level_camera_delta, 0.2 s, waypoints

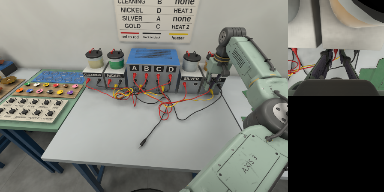R 337 416 548, 0 100 5, 100 0 -4, 19. Base. Camera 1300, 0 66 75, 100 0 0

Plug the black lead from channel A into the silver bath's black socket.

R500486500 B500500500
